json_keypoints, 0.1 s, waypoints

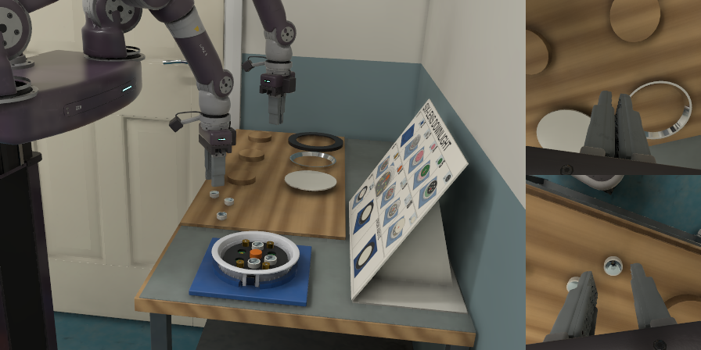R 278 234 58, 0 0 -100, -63 78 0, 36. L 353 493 140, 0 -1 -100, 33 95 -1, 7. Base. Camera 718 -951 553, -25 90 -36, 96 28 4
{"right": {"points": [278.2, 233.6, 178.3, 296.0, 212.1, 58.2, 260.8, 256.1, 58.3]}, "left": {"points": [352.8, 493.3, 259.8, 357.4, 505.4, 139.7, 348.6, 479.9, 139.8]}, "base": [0.0, 0.0, 0.000]}

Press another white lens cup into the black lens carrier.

{"right": {"points": [278.2, 233.0, 163.3, 294.5, 214.1, 43.1, 262.3, 254.2, 43.4]}, "left": {"points": [352.3, 492.6, 260.0, 357.0, 506.0, 140.0, 347.8, 479.1, 140.0]}, "base": [-0.1, -0.8, -0.001]}
